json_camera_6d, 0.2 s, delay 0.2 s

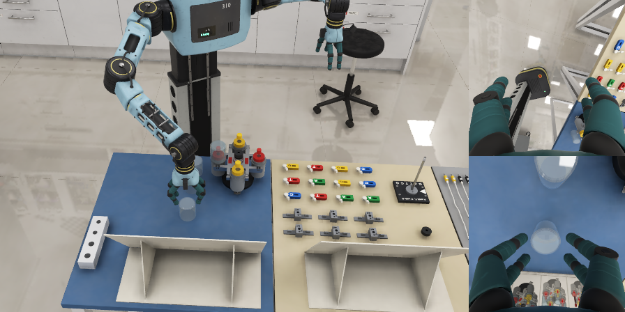R -155 135 1513, -2 73 68, 100 -3 6, 56, tips 19 -36 131, 19 36 131, -19 36 131, -19 -35 131. L 362 -381 1767, -2 73 68, 21 67 -71, 112, tips 19 66 131, 19 -66 131, -19 -66 131, -19 66 131. Base. Camera 1226, 2 -73 -68
{"right": {"position": [-0.155, 0.135, 1.513], "rotation": [-0.067, -0.683, 0.728, 0.998, -0.033, 0.061], "gripper": 0.056, "thumb": [0.019, -0.036, 0.131], "index": [0.019, 0.036, 0.131], "middle": [-0.019, 0.036, 0.131], "ring": [-0.019, -0.035, 0.131]}, "left": {"position": [0.362, -0.381, 1.767], "rotation": [0.977, -0.130, 0.170, 0.213, 0.672, -0.710], "gripper": 0.112, "thumb": [0.019, 0.066, 0.131], "index": [0.019, -0.066, 0.131], "middle": [-0.019, -0.066, 0.131], "ring": [-0.019, 0.066, 0.131]}, "base": [0.000, 0.000, 0.000]}

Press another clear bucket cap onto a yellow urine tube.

{"right": {"position": [-0.157, 0.166, 1.538], "rotation": [-0.068, -0.682, 0.728, 0.998, -0.034, 0.062], "gripper": 0.056, "thumb": [0.019, -0.036, 0.131], "index": [0.019, 0.037, 0.131], "middle": [-0.019, 0.036, 0.131], "ring": [-0.019, -0.036, 0.131]}, "left": {"position": [0.362, -0.381, 1.767], "rotation": [0.977, -0.130, 0.170, 0.213, 0.673, -0.709], "gripper": 0.112, "thumb": [0.019, 0.066, 0.131], "index": [0.019, -0.066, 0.131], "middle": [-0.019, -0.066, 0.131], "ring": [-0.019, 0.066, 0.131]}, "base": [0.000, 0.000, 0.000]}
